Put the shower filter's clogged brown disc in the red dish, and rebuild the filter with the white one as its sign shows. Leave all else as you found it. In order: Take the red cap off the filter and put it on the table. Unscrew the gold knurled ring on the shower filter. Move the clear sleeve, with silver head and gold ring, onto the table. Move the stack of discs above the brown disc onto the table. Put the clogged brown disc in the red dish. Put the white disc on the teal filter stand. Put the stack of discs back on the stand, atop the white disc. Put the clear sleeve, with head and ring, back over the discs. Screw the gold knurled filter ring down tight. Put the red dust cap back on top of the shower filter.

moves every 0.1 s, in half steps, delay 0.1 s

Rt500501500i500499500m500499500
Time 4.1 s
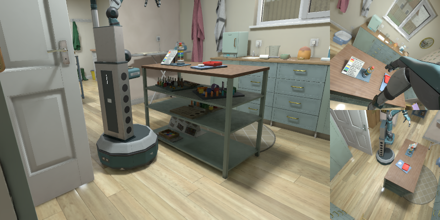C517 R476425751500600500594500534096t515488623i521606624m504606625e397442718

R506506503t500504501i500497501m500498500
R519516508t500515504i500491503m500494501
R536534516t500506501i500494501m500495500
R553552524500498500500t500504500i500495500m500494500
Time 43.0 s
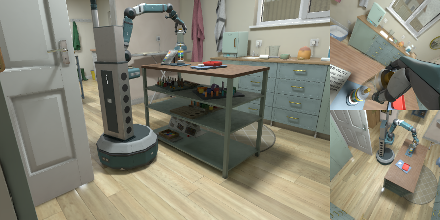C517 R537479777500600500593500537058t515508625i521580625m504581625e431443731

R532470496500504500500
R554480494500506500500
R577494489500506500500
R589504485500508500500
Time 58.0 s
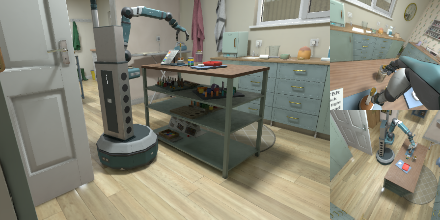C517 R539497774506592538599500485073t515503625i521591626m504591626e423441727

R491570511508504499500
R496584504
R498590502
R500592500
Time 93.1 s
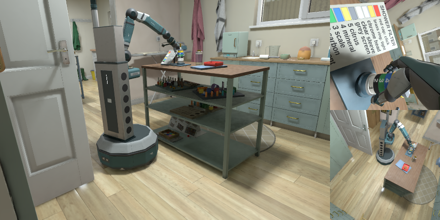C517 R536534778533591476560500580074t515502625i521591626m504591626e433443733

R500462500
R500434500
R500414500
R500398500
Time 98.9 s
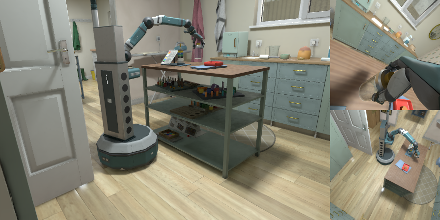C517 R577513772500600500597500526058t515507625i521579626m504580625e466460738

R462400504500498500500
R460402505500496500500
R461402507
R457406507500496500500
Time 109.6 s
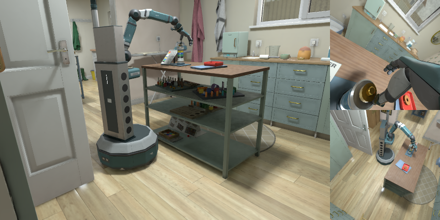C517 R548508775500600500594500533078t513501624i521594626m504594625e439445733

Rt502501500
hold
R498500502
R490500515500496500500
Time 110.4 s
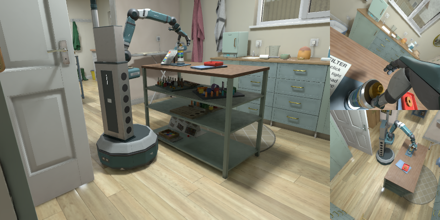C517 R543508779500600500593500537082t512497624i521594626m504594625e437444733

R520500536500496500500
R531500525t502508502
R538500512t500509502
R538498496500504498500t498508501
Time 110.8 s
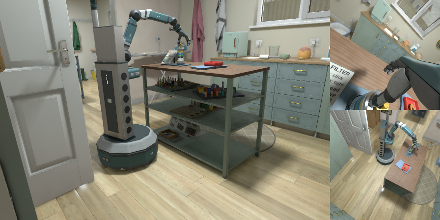C517 R546508786499600500592501540082t518496624i521594626m504594625e441446736

R534500482500506500500t496505500
R525500469500508500500
R514500462500508498500t498498500
R495498460500506498500t499496500
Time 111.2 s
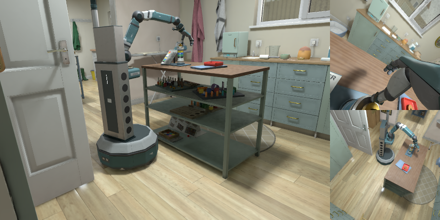C517 R553508783499600500593501536074t516504625i521594626m504594625e446448737

R482498464500504500500
R471500475500502500500t500494499
R462500488t501492499
R460500505500496500500t502491498
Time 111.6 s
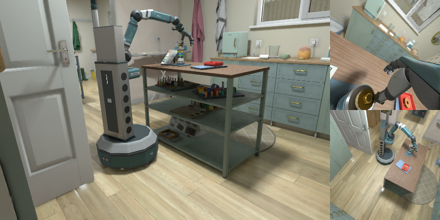C517 R551508776500600500594500533073t513505625i521594626m504594625e441446734

R464500520500494500500t505492499
R476500533500492500500t506496499
R489500540500492502500t507499500
R505500540500494502500t504502500
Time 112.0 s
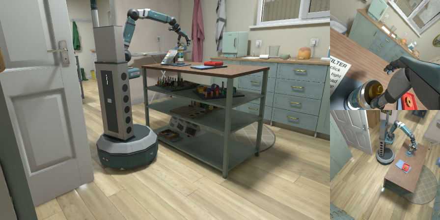C517 R543508780501600500593500538084t515495623i521594626m504594625e437444733

R518500536500496500500t502503501
R529500525t500504501
R536500512t499505501
R538500496500504500500t498505501
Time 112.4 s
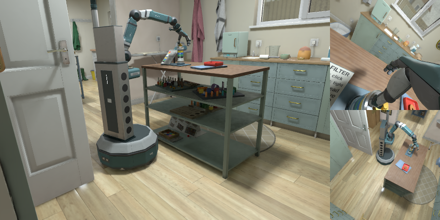C517 R547508786500600500592500540082t519497624i521594626m504594625e443447737

R534502480500506500500t496504500
R522500467500508500500t495502500
R509500461500508500500t493501500
R495500460500506500500
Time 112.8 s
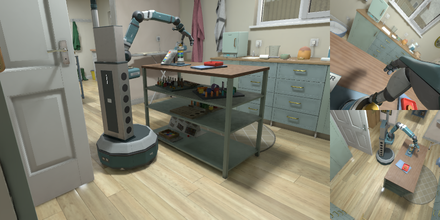C517 R553508783500600500593500536077t519502625i521594626m504594625e446448737

R482500464500504498500t495497499
R469500475
R462500488t499495499
R460500501500498500500
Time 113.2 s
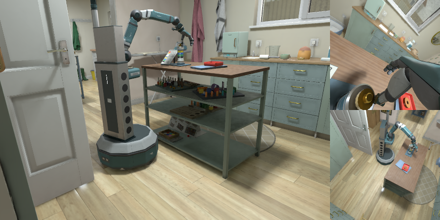C517 R550508776500600500594500533076t511503624i521594626m504594625e439445733

R461500509500496502500t503495500
R475498507t504497500
R490498503500498500500t504499501
Rt502501501
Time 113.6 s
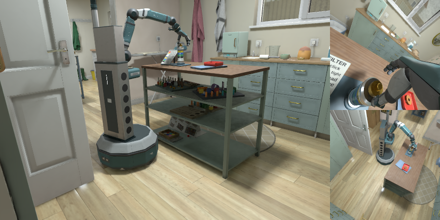C517 R543508777500600500594500535081t513498624i521594626m504594625e435444732

hold
R500500504
R500500518500496500500t500501500
R502500534500494500500
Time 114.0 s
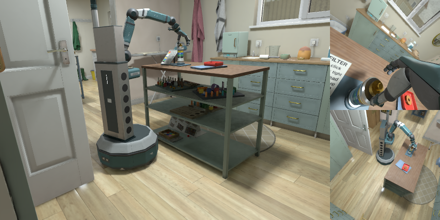C517 R543508777500600500594500535080t515499625i521594626m504594625e435444732

R507502541500492500500
R515500541500494500500t501503500
R526500531t502506501
R537500520t500508501
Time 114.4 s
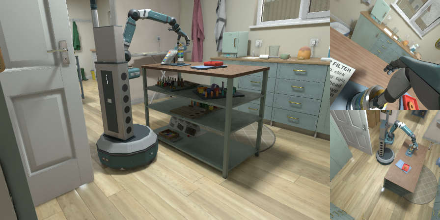C517 R545508785500600500592500540084t516495624i521594626m504594625e440446735

R539500503500502500500t498508501
R537500488500504500500t497507500
R529500472500506500500t495505500
R518500464500508500500t495502500
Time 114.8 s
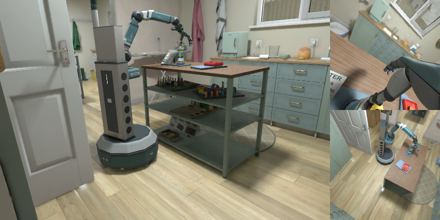C517 R552508785500600500593500538076t517503625i521594626m504594625e446448737

R503498461500508498500t498498500
R489498461500506498500t500496500
R476500469
R466500482t501494500
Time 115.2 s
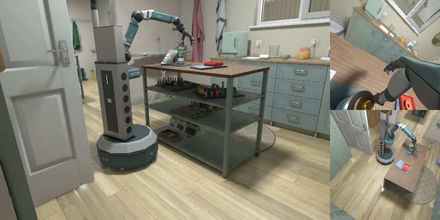C517 R552508777500600500594500533074t514505625i521594626m504594625e442446734

R462500498500498500500t502493499
R461500513500496500500t503493499
R469500528500494502500t506495499
R482500538500492502500t507498500
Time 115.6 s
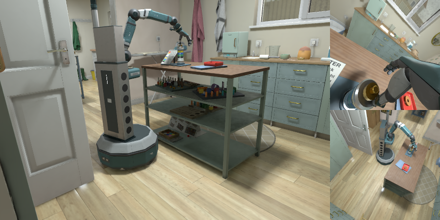C517 R545508777501600500593500536082t511497624i521594626m504594625e437444733

R499500540500492500500t506501501
R513500539500494500500t505503501
R524500531t503505501
R532500518t500505501
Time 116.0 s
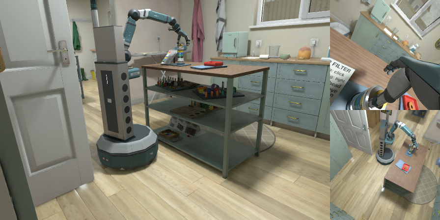C517 R545508785500600500592500540083t519495624i521594626m504594625e440446736

R536500502500502500500t499505500
R537500488500504500500t497504500
R529500474500506500500t496503500
R518500464500508500500t496501500
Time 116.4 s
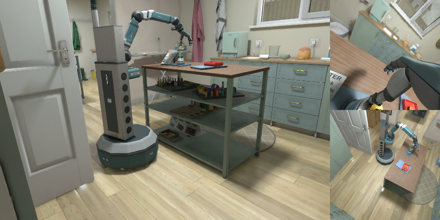C517 R551508785500600500592501539078t519501625i521594626m504594625e445448737

R502500462502508498500t497499500
R489500461500506498500t497497500
R477498462500504500500
R472500469500504500500t499493499
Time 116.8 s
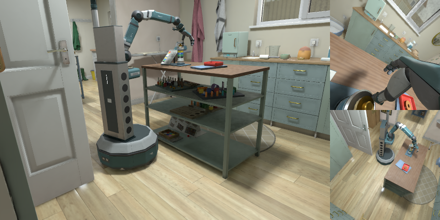C517 R553508778500600500594500534073t516505625i521594626m504594625e444447735

R480500480t500493499
Rt501497500
Rt501500500
hold
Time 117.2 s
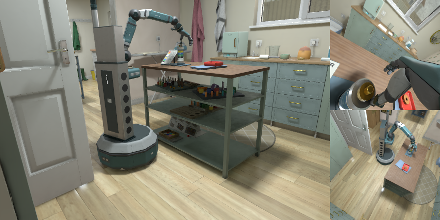C517 R549508774501600500595499532080t514498624i521594626m504594625e440445733

R496500500
R485500510500496500500t500501500
R472500521500494500500
R471498530500492500500
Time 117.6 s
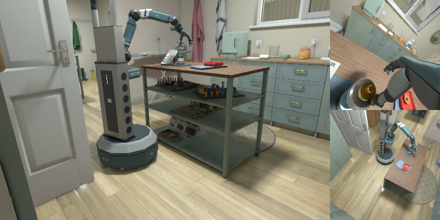C517 R548508774500600500594500533079t515500624i521594626m504594625e439445733

R476500535500492502500t503500500
R489500540500492502500
R503498540500494500500t506503501
R516498536500496500500t505505501
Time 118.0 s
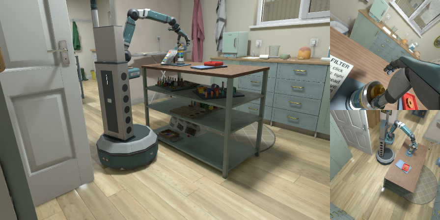C517 R543508782500600500592500539083t513496624i521594626m504594625e437445734

R528500529500498500500t504507501
R535502522t501507501
R536502516t499506501
R523500509t497502500
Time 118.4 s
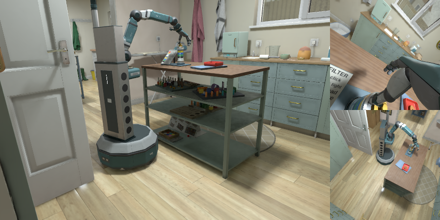C517 R549508787500600500592500540077t518501625i521594626m504594625e444447737

Rt497499500
R500498500t498497500
R500500500
R498500502
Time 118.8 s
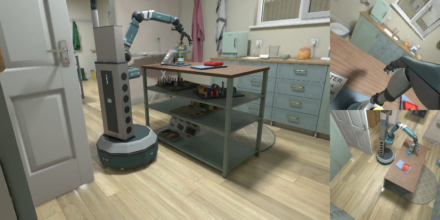C517 R551508788500600500592500540078t516501625i521594626m504594625e445448738

R478500505500498500500
R456500505500496500500
R450498488500498500500
R456498469500502500500t499503500i500497500m500496500
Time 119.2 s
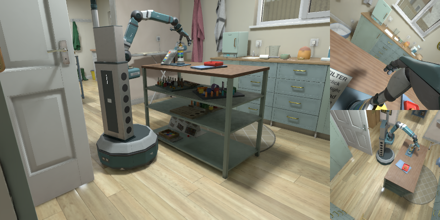C517 R547508788500600500591500542079t516500625i521594626m504594625e442446737

R467500462496498498500
R476500467489490495500
R480498470487484493500t500498500i500501500m501500500
R480498470485482494500t500506500i500497500m500498500
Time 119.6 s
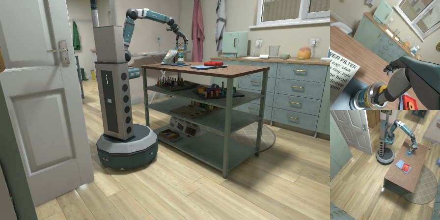C517 R539508782502600497590500544073t515502625i521591626m504590625e433443733

R486498480485480494500t500502500m500495500
R493500495485478492500t500509500i500490500m500489500
R498502502485476490500t500509500i500490500m500495500
R498502502485476490500i500497500m500495500
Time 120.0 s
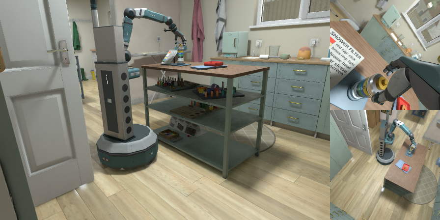C517 R537508778510599486581500558062t515507625i521585626m504583626e429442731

R496502500487478489500t500502500i500496500m500497500
R496502502489480489500t500502500
R498500502493488493500t500505499i500494499m500498499
Rt501520497i500487498m500494499
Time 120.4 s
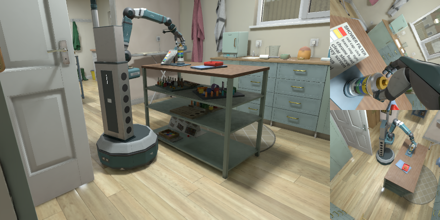C517 R536508778520596480571500570052t515513625i521580626m504580626e428442730

Rt500500499i500501500m500501500
Rt500502500i500496500m500496500
Rt500496501i500497501m500496501
R500500500t500498500i500495500m500495500
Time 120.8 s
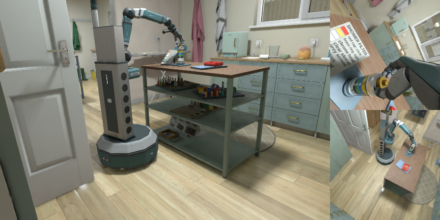C517 R536508778521596479571500570042t515519624i521575625m504577625e428442730

Rt500498500i500495500m500495500
Ri500499500m500495500
Rm500495500
Rm500495500
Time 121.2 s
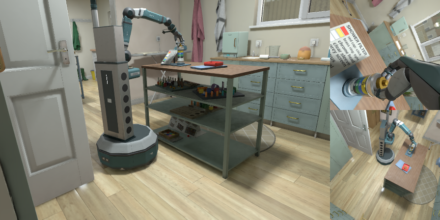C517 R537508778521596480571500570039t515517624i521571626m504571625e428442730

Rm500495500
Rm500495500
Rt500504500i500496499m500499499
Rt501509499i500493498m500498498
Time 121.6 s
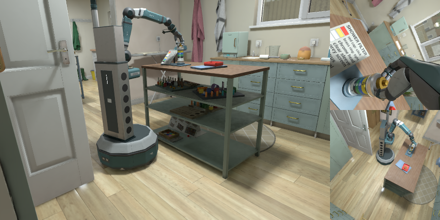C517 R537508778521596480571500570036t515517624i521571626m504566626e428442730

Rt501510499
Rt500505499i500495499m500497499
Rm500498500
Rt500504500i500495500
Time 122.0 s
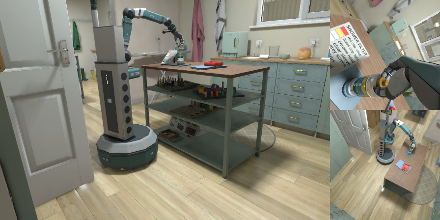C517 R536508778521596480571500570031t515522624i521569625m504566625e428442730

R502500498505510505500i500494499
R504500496511520511500i500495499
R504500496516528514500t501504499m500497499
R504500496518530514500t501505499
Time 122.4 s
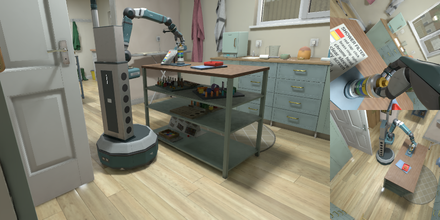C517 R537508778514598483577500564030t514522624i522568625m504567625e429442731

R504500496518530512500t502508498i499494499m500494499
R504500496517530510500t502509498i499494499
R503500494517530510500t502510498m500493498
R503500494519530510500t501511498i500494499
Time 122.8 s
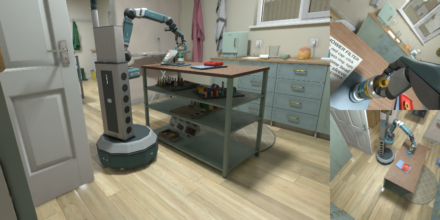C517 R537508778503600494589500546027t515523624i521565625m504566626e430442731

R501500494519530508500i500493499m501492498
R501500494519530506500t501513497i500493498
R502500496519530506500t501514497i499492498
R500500496519526504500
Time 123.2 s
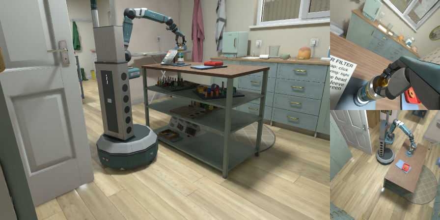C517 R537508777498600508597500526027t515524624i522564625m504566626e430442730

R500500496512516503500t502516496i499491497m500491497
hold
Rt505518496i499490497m500490497
Rt505519495i499490497
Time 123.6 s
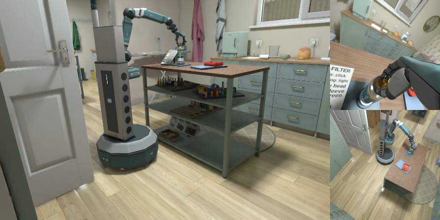C517 R537508777498599515599500516027t513523624i522564625m504566625e429442730

Rt504515497i499492498m500493498
Rt501505499i500497499m500497499
Rt500499500i500501500m500501500
Rt500497500i500503500m500503500
Rt500495500i500505500m500505500
Rt501489500i500514500m500513500
R500500500500500500500t502493501i499515500m500514500
Rt502497501i499509500m500513500
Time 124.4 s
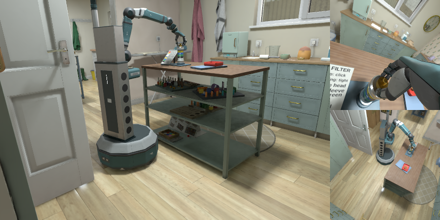C517 R537508777498599515599500516043t513516624i522574626m504574625e429442730

Rt501501500i500502500m500504500
R500500500m500498500
R500500500498498500500m500496500
R500500502492490499500
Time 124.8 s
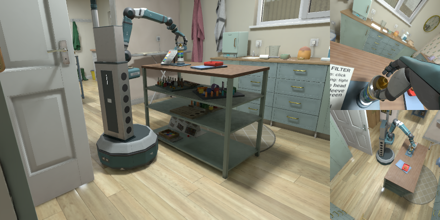C517 R537508777498599515599500516050t515515624i521579625m504582625e429442730

R500500504486480498500
R498500504481472494500
R498500504479470494500
R496500504481470492500
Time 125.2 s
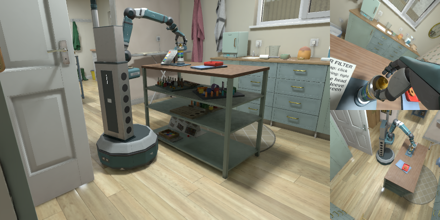C517 R537508777499600504595500531048t515515624i521579626m504579625e430442731

R498502504481470492500
R496500502481470492500
R496500502481470490500t500499500i500501500m500501500
R496500504482472488500
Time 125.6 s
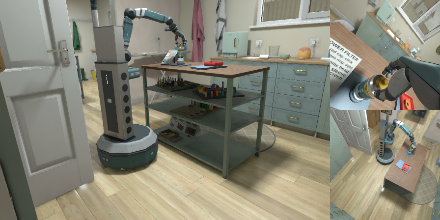C517 R537508777505599491586500551049t515515624i521579626m504579625e430442731

R496500502484472488500
R496502502484472488500
R496502502484474488500
R496500502491484491500
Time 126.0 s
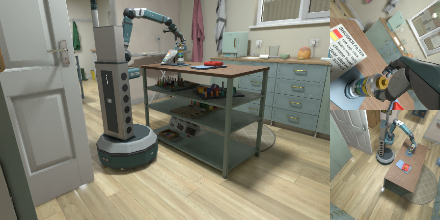C517 R537508777516597482576500565050t515515624i521579625m504580625e429442731

hold
hold
Rt501505500i500495500m500495500
hold
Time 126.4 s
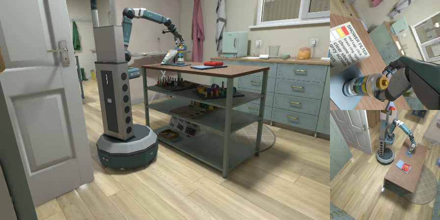C517 R536508778521596479571500571050t515515624i521579625m504580625e428442730

Ri500495500m500495500
Rt500504500i500494500m500495500
Rt500504500i500495500m500495500
Ri500494500m500495500
